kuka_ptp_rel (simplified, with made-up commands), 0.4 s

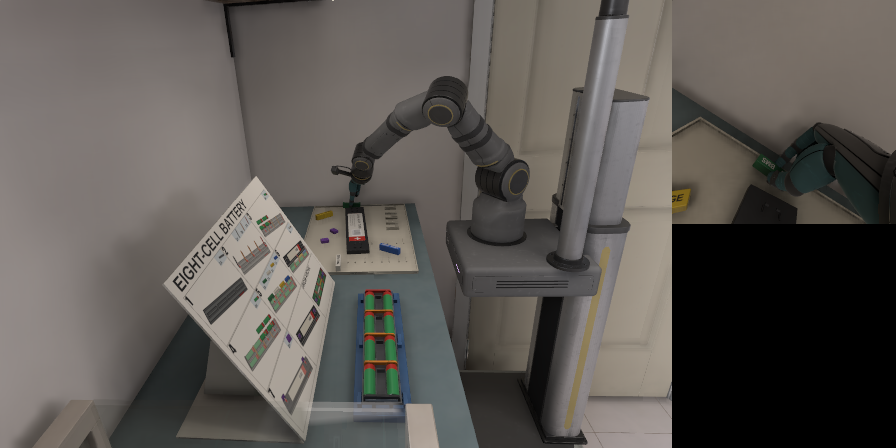R joints -31 36 -59 114 -7 24 89, 455 -232 886, 24 -2 -97, -9 -100 0, 1, tips 13 29 104, 14 48 105, 5 36 60. Torso joints 512. Base. Camera 373 1068 1389, 10 -91 -41, -100 -8 -6

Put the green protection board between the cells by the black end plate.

PTP_REL {A1 -2.91, A2 -3.85, A3 -3.49, A4 -1.01, A5 -1.78, A6 4.23, A7 -1.18}
GRIP(0.0)
SET_thumb({thumb_x 0.1, thumb_y 1.1, thumb_z -0.7})
SET_index({index_x 0.1, index_y -1.2, index_z -0.2})
SET_middle({middle_x 0.0, middle_y 0.1, middle_z -2.4})
